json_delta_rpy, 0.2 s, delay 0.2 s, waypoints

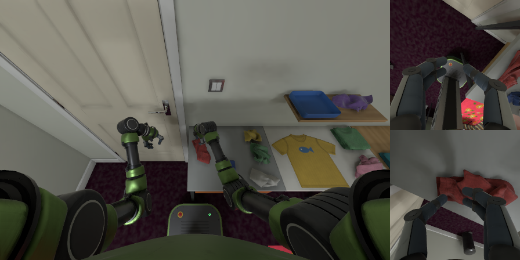R 581 -30 860, -1 0 -100, -80 -60 0, 28, tips 0 -23 145, 12 22 147, -12 21 147. L 496 246 956, 0 0 -100, 38 -93 0, 30, tips 0 24 145, 12 -23 146, -12 -24 147. Base. Head 0 55. Camera 106 1 1668, 57 0 -82, 0 -100 0

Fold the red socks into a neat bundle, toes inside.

{"right": {"position": {"x": 14.2, "y": 15.2, "z": -28.7}, "rotation": {"roll": -0.1, "pitch": -0.6, "yaw": -7.2}, "thumb": {"thumb_x": 0.0, "thumb_y": -0.3, "thumb_z": 0.7}, "index": {"index_x": 0.0, "index_y": 0.6, "index_z": -0.4}, "middle": {"middle_x": 0.0, "middle_y": 0.7, "middle_z": -0.4}}, "left": {"position": {"x": 32.1, "y": 50.7, "z": 6.8}, "rotation": {"roll": 0.2, "pitch": -0.1, "yaw": 0.0}, "thumb": {"thumb_x": 0.0, "thumb_y": -0.1, "thumb_z": 0.0}, "index": {"index_x": 0.0, "index_y": 0.2, "index_z": 0.0}, "middle": {"middle_x": 0.0, "middle_y": -0.1, "middle_z": 0.4}}, "base": {"forward": 0.1, "left": -0.1, "turn_left": 0.0}}
